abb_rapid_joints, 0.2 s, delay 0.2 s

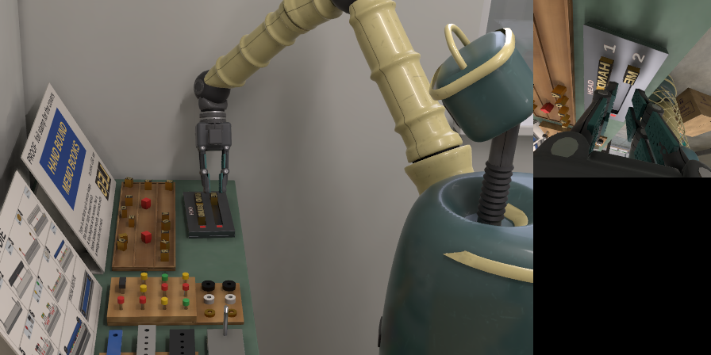R joints 150 24 -24 98 11 -67 33, 623 -506 65, -16 44 -88, -94 -34 0, 24. Torso joints 443. Base. Camera 214 1326 997, 14 -89 -43, -98 -18 5
MoveAbsJ [150.2,23.8,-23.7,98.4,11.2,-67.2,32.9], vmax, fine, tool0;
g_MoveTo 24.1;
Set_torso [443.5];
Set_base [0.0,0.0,0.0];

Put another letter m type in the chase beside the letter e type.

MoveAbsJ [145.6,21.0,-15.0,92.2,2.9,-74.9,21.8], vmax, fine, tool0;
